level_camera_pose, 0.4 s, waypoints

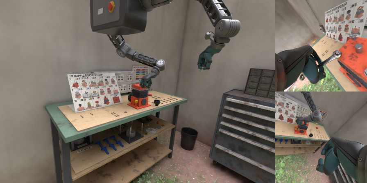R 360 43 741, -1 100 0, -6 0 100, 7, tips 17 31 106, 18 62 107, 7 44 74, -10 40 66. L 74 230 1032, -5 100 -2, 88 5 46, 2, tips 18 -34 106, 19 -57 107, 7 -45 62, -10 -43 55. Base. Camera 425, 2 24 97, 100 -6 0
R590511435499600500494500600007t500500500i500500500m500500500r500500500 L518557508495600498588505546002t500500500i500500500m500500500r500500500 B500500500

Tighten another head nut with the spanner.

R590511435499600500494499600007t499500500m500500499 L516557507494600499594506532000t500493496i501506497
